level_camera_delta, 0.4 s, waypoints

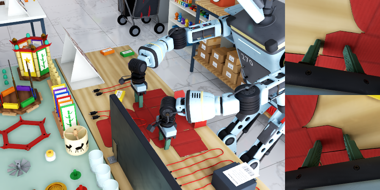R -7 971 1361, 4 99 -9, -34 10 94, 49. L 108 972 1057, -4 100 9, -36 -9 93, 50. Base. Camera 987, 1 56 83, 100 -1 0

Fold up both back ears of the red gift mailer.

R502501494500500500499 L496504511501500500498 B500500500
